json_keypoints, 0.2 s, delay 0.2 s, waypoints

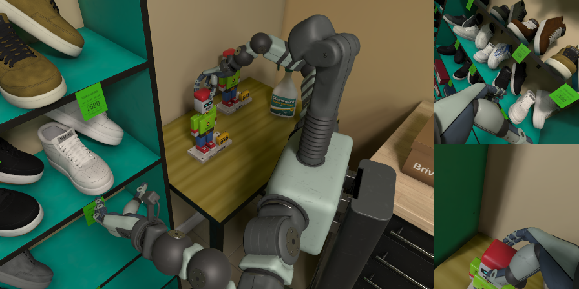R 497 -318 284, 16 47 -87, 95 -32 0, 56, tips 13 5 104, 20 73 106, 6 74 106, -9 33 55. L 375 303 436, 55 -82 -12, -77 -56 30, 81, tips 13 10 103, 18 -89 104, 3 -89 105, -11 -90 102. Base. Camera 8 647 986, 31 -68 -66, -91 -42 1
{"right": {"points": [477.7, -374.8, 387.9, 460.9, -305.7, 284.1, 532.8, -330.1, 284.0], "thumb": [12.9, 5.0, 104.4], "index": [20.1, 73.4, 105.7], "middle": [5.7, 73.7, 105.5], "ring": [-8.6, 33.4, 55.4]}, "left": {"points": [308.8, 402.2, 450.5, 336.4, 275.0, 451.5, 414.1, 331.5, 421.5], "thumb": [12.6, 10.3, 103.3], "index": [17.7, -89.0, 104.3], "middle": [3.4, -89.5, 105.3], "ring": [-10.6, -90.1, 102.1]}, "base": [0.0, 0.0, 0.000]}

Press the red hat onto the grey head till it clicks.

{"right": {"points": [474.9, -380.7, 403.3, 456.6, -311.7, 298.9, 532.1, -337.3, 299.2], "thumb": [12.9, 2.9, 104.4], "index": [20.2, 75.6, 105.7], "middle": [5.7, 75.9, 105.5], "ring": [-8.6, 33.4, 55.6]}, "left": {"points": [308.5, 401.9, 450.5, 336.2, 274.8, 451.6, 413.9, 331.3, 421.6]}, "base": [-0.2, 0.2, 0.000]}
